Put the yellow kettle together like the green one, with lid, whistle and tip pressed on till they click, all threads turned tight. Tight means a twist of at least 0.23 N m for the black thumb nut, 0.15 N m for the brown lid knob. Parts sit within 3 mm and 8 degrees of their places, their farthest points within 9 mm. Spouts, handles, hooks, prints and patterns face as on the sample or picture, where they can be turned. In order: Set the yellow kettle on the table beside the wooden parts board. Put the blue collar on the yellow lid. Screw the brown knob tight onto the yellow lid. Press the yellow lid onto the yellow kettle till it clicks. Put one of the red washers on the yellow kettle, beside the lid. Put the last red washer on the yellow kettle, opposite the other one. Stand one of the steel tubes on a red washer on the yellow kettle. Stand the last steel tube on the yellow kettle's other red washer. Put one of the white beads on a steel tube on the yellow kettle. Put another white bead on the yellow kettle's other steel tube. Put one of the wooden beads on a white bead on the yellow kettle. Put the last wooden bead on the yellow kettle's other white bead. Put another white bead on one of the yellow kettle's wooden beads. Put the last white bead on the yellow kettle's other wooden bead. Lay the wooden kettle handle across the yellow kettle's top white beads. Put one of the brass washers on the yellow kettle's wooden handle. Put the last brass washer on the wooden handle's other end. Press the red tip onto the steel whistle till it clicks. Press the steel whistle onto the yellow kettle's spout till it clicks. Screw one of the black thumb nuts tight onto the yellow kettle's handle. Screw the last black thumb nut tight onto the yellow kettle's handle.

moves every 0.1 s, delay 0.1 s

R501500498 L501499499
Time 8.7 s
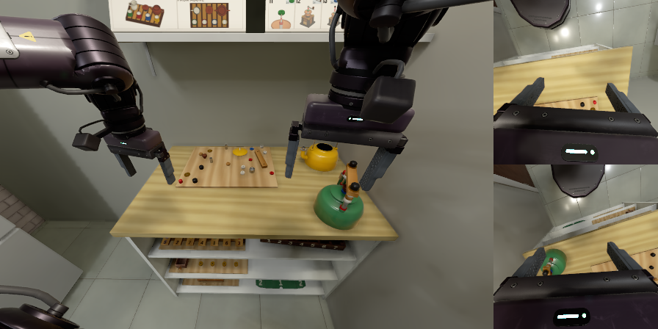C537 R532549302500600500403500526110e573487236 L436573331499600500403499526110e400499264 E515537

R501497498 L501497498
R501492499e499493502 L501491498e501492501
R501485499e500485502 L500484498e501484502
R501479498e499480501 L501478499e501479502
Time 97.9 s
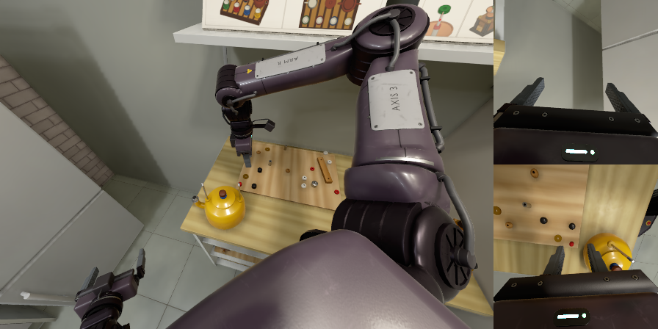C547 R505616359517599500502499400041e556521332 L402643280458548577410490457110e464611157 E465548

R537517524502483494500
R537516520503483494500
R540516518504482494500
R542517518504482494500e522511498
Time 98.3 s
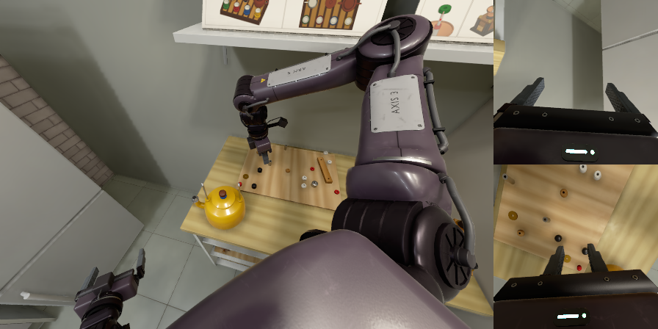C547 R522624369525597509528502404041e563524331 L402643280458548577410490457110e464611156 E465548

R543518519503483494500e525519499
R543518520503483494500e529524497
R543517520503482494500e531524494
R542517519503482494500e531524491
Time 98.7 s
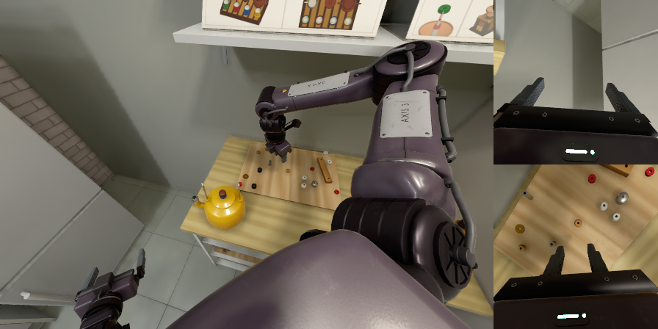C547 R539631377529594519550502413041e572530330 L402643280458548577410490457110e464611156 E465548

R539516518503483495500e530527489
R535515516503485495500e529529487
R526510511503489496500e521522489
R516505506502493497500e512513493
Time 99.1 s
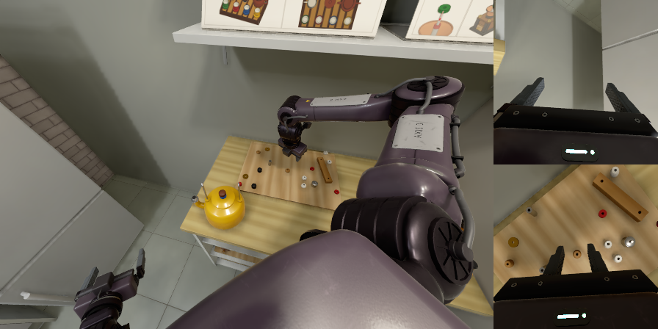C547 R555639385530591529569500428041e585542325 L401643280458547577410490457110e464611156 E465548

R506501503e505507497
hold
hold
hold
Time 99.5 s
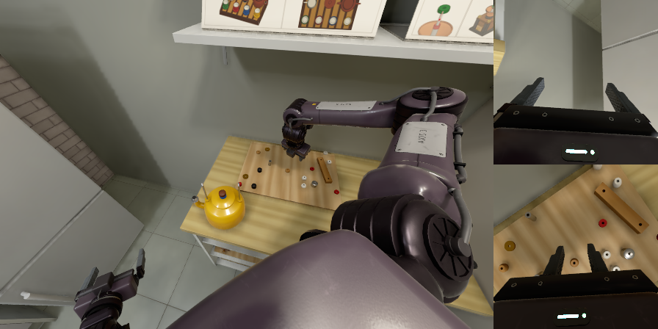C547 R558640386531590531572499431041e589546323 L401643280458548577410490457110e464611156 E465548

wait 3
R499498498
hold
hold
R500499498
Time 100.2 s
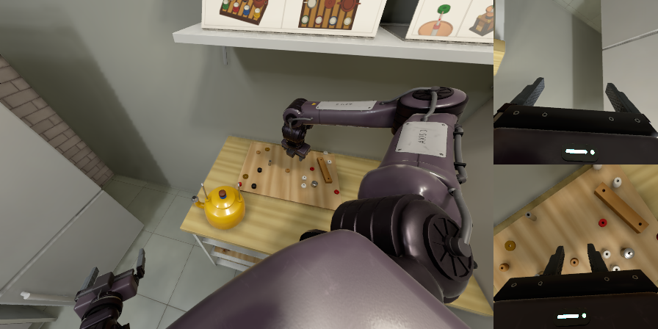C547 R558640386531590531572500431041e589546323 L401643280458548577410490457110e464611157 E465548

hold
B496498500
B486493499
B476488499
B473487499
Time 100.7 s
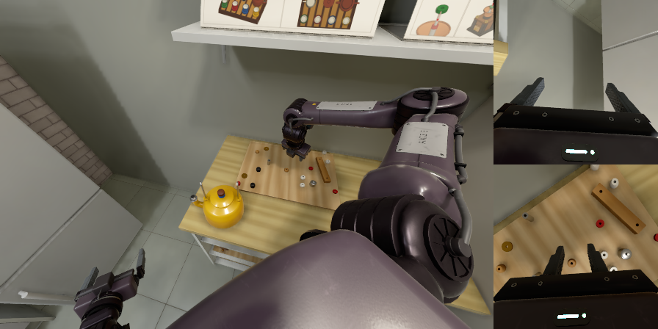C548 R559640385531590531572499431041e592546321 L403644280458548577410491457110e466611155 E465548

B481491499
B490494499
B490490499
B484483499
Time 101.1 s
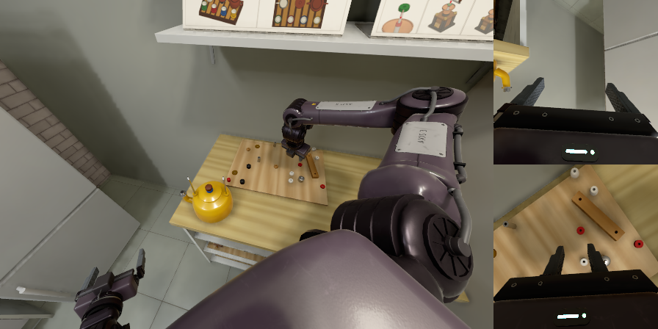C547 R557639387530590532572500431041e587547325 L400643281458547577410490457110e462611158 E465548

B481481499
B486487499
hold
hold
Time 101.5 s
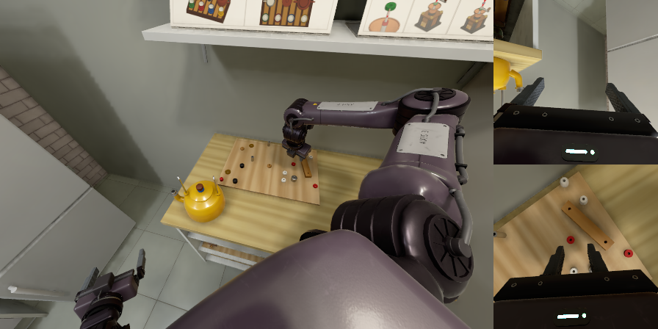C547 R557640386530590531572500431041e586547323 L401642280458547578410490457110e461611157 E465548

hold
hold
hold
hold
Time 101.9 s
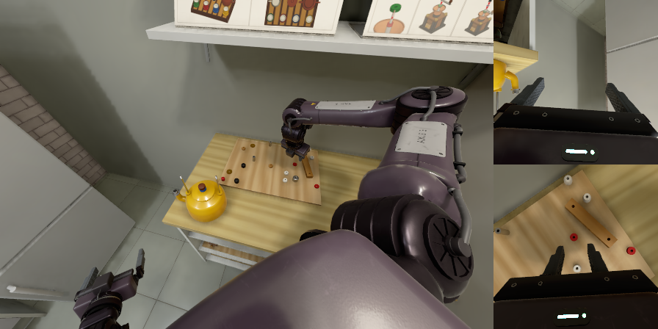C548 R558639386531590531572499431041e591546323 L402644280458548577410491457110e465611156 E465548

hold
hold
hold
R499499498500500500493 L498500499
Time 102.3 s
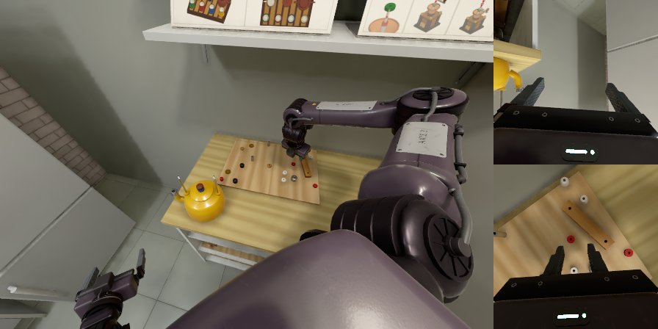C547 R558640386530590531572500431041e589546323 L401643281458547577410490457110e463611157 E465548

R503501495500498500500
R508502490500495500500
R514505483500491500500
R518507476500487500500
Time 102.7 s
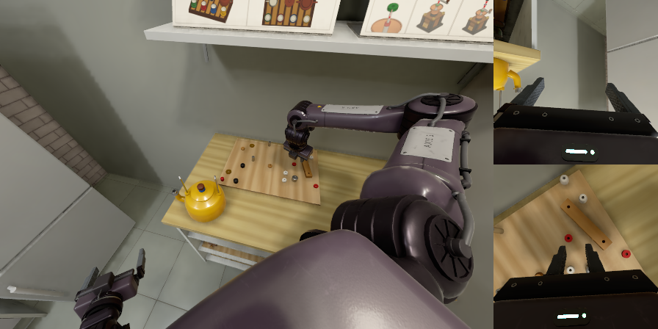C547 R561641382528590533577499437034e596551317 L402643280458548577410490457110e464611156 E465548

R520508473501485500500e536529455
R521509472501484500500e532520450
R523509471500484500500e528511447
R522508473500484500500
